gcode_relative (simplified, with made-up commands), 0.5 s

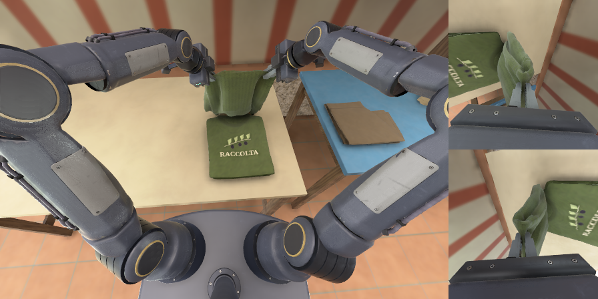R 605 -149 324, 49 41 -77, -83 -6 -55, 7. L 590 49 324, 54 -33 -77, 83 6 55, 8. Base. Camera 41 0 732, 52 0 -86, 1 -100 0

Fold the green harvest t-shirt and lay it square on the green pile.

T1 G91 G1 X-41.2 Y-2.5 Z-27.1 A-0.1 B1.1 C0.0 S4.7
T2 G91 G1 X-40.8 Y-2.4 Z-26.9 A0.0 B1.5 C-0.2 S5.4
